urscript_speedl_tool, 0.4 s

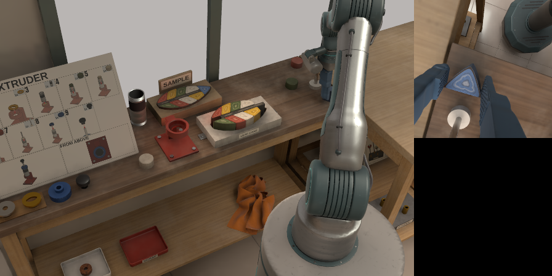R 412 1018 1284, 6 99 -11, -87 0 -50, 56. Base. Camera 1049, 1 69 72, 100 -2 0

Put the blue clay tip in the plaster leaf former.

speedl(in_tool([0.014, 0.087, -0.160, 0.01, -0.06, -0.68]), a=5)
rq_move(136)
set_base([0.000, 0.000, 0.000])
